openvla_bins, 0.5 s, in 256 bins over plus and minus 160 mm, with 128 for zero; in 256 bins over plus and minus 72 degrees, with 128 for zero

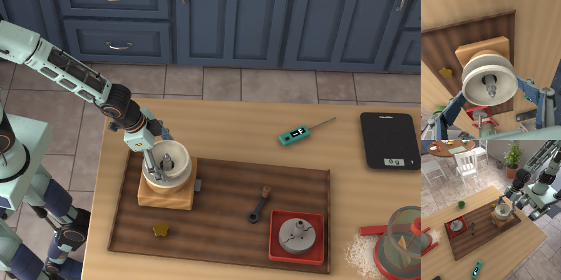R -121 54 1792, 40 54 74, 4 -82 57, 123. Camera 2551, 2 -59 -81

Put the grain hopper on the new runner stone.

129 131 134 128 128 128 203
